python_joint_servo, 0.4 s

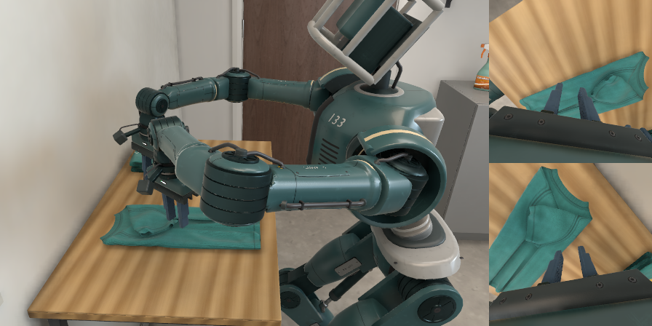R joints 92 17 -86 73 87 -91 1, 555 -62 862, 9 2 -100, 81 -59 6, 30. L joints 106 33 -105 99 -75 80 -63, 457 111 864, -2 -6 -100, 80 -60 2, 30. Torso joints 260. Base. Camera 284 824 1373, 3 -89 -46, -100 -4 1
right.servo_j([1.599, 0.304, -1.505, 1.274, 1.516, -1.580, 0.026])
right.gripper.move(0.030)
left.servo_j([1.858, 0.576, -1.830, 1.734, -1.305, 1.392, -1.108])
left.gripper.move(0.030)
torso.move(0.260)
base.move(0.000, 0.000, 0.000)

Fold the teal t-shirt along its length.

right.servo_j([1.589, 0.274, -1.498, 1.183, 1.535, -1.603, -0.294])
left.servo_j([1.821, 0.515, -1.836, 1.541, -1.282, 1.364, -0.966])
